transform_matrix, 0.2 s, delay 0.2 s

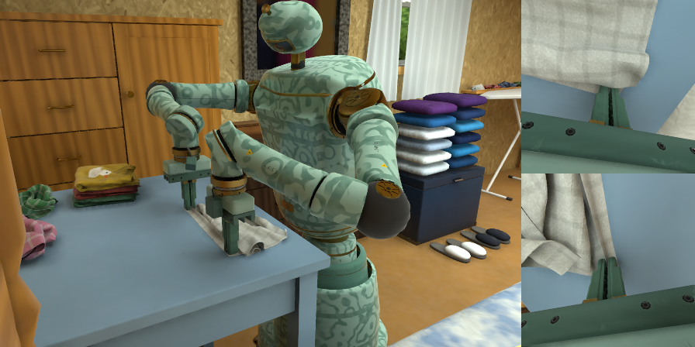R 450 -22 834, 1 0 -100, 100 1 1, 2. L 457 239 834, 0 -1 -100, -7 100 -1, 2. Base. Camera 748 876 1204, -47 -83 -30, -87 50 -1
right matrix: -0.014 1.000 0.007 0.450 1.000 0.014 -0.002 -0.022 -0.002 0.007 -1.000 0.834; gripper: 0.002
left matrix: -0.998 -0.070 0.001 0.457 -0.070 0.998 -0.010 0.239 -0.001 -0.010 -1.000 0.834; gripper: 0.002
base: 0.000 0.000 0.000

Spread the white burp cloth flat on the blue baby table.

right matrix: -0.017 0.997 0.076 0.451 0.999 0.014 0.042 -0.021 0.041 0.077 -0.996 0.868; gripper: 0.000
left matrix: -0.994 -0.077 0.073 0.463 -0.076 0.997 0.010 0.236 -0.074 0.004 -0.997 0.882; gripper: 0.000
